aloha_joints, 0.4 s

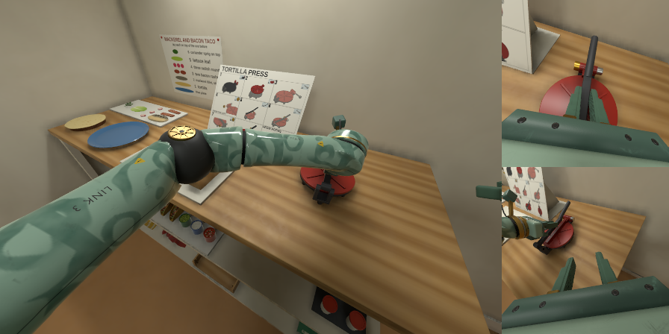R joints 92 101 -64 132 105 -55 -152, 484 -363 185, 74 30 -60, 38 -92 0, 38. L joints 104 -9 -97 66 65 -75 -83, 667 -146 80, 76 -19 -62, -25 -97 0, 15. Torso joints 222. Base. Head 11 40. Camera 202 16 405, 76 15 -64, 19 -98 0
[1.821, -0.160, -1.697, 1.154, 1.133, -1.304, -1.450, 0.14, 1.608, 1.755, -1.123, 2.296, 1.835, -0.966, -2.652, 0.35, 0.222, 0.000, 0.000, 0.000, 0.192, 0.690]

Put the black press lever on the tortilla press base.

[1.800, -0.165, -1.712, 1.151, 1.099, -1.292, -1.435, 0.00, 1.608, 1.756, -1.123, 2.297, 1.835, -0.965, -2.652, 0.35, 0.222, 0.000, 0.000, 0.000, 0.190, 0.691]
